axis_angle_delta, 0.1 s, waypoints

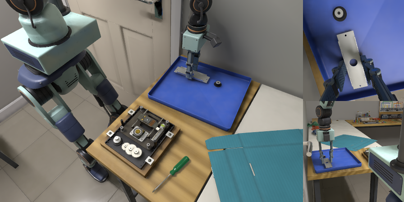R 467 266 36, 0 0 -100, 3 -100 0, 37. Base. Camera 701 -335 585, -39 52 -75, 84 54 -6

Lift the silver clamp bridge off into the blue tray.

position: 0.0 0.0 -0.9; rotation: 0.75 -0.66 -0.01 0.3; gripper: 0.0
base: 0.0 0.1 0.0
